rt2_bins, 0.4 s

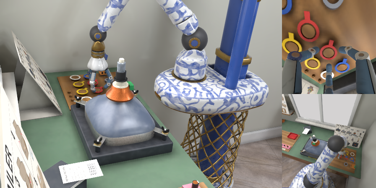R 439 -172 33, 0 1 -100, -36 93 1, 60, tips 0 -38 147, 33 19 146, -33 19 147. Base. Camera 819 1152 711, -37 -81 -46, -92 38 8

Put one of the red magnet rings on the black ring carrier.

0 128 127 120 128 128 128 153 128 130 128 126 127 128 131 126 128 128 128 128
